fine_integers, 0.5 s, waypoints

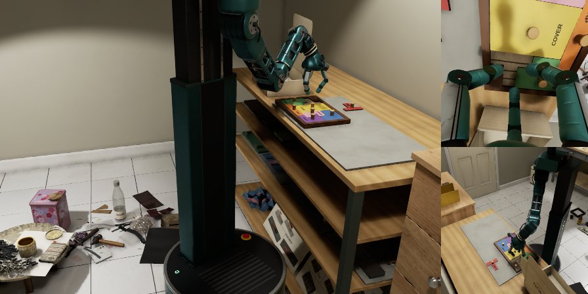R -14 496 85, 0 0 -100, -72 -69 0, 40, tips 0 -28 152, 24 14 153, -25 14 153. Base. Camera 1185 -946 675, -71 56 -42, 62 79 -1
-1400,49611,8505,-28879,12295,-14,3977,0,-2795,15238,2424,1400,15260,-2478,1431,15273,0,0,0

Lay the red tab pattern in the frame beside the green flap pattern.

11469,60507,7080,-29079,11859,19,4014,0,-2829,15310,2415,1375,15178,-2461,1432,15278,13,-2,-1
